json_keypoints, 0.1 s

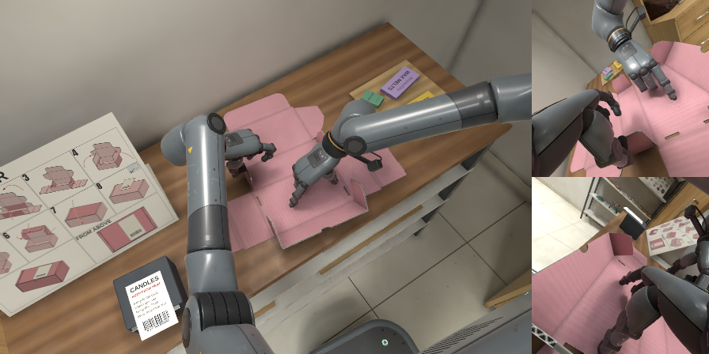R 514 -23 14, 0 0 -100, 3 100 0, 71, tips 17 -13 122, 29 107 123, 6 44 75, -13 40 67. L 620 84 59, 2 -11 -99, -14 98 -11, 22, tips 19 -21 105, 27 -77 108, 6 -44 75, -13 -41 67. Base. Camera 158 202 858, 46 -14 -88, -43 -90 -7
{"right": {"points": [513.2, -22.5, 133.9, 512.1, -68.4, 14.0, 515.1, 22.9, 13.8], "thumb": [17.4, -12.7, 122.0], "index": [29.1, 106.5, 123.0], "middle": [5.6, 43.7, 75.2], "ring": [-13.1, 40.3, 67.0]}, "left": {"points": [617.5, 97.3, 178.5, 616.8, 105.1, 56.9, 622.7, 63.5, 61.6], "thumb": [18.6, -21.4, 105.0], "index": [26.7, -76.9, 108.4], "middle": [5.6, -43.6, 74.5], "ring": [-13.1, -40.5, 66.5]}, "base": [0.0, 0.0, 0.000]}

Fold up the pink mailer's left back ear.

{"right": {"points": [513.8, -19.6, 123.4, 512.6, -68.0, 4.8, 515.5, 21.3, 2.0], "thumb": [16.6, -10.7, 122.6], "index": [28.9, 106.6, 122.9], "middle": [5.6, 43.5, 74.5], "ring": [-12.9, 39.6, 67.1]}, "left": {"points": [618.3, 76.6, 170.4, 616.8, 85.6, 48.5, 623.2, 40.6, 53.7], "thumb": [19.6, -17.4, 107.0], "index": [26.7, -77.6, 108.4], "middle": [5.6, -43.7, 74.6], "ring": [-13.2, -40.6, 66.0]}}
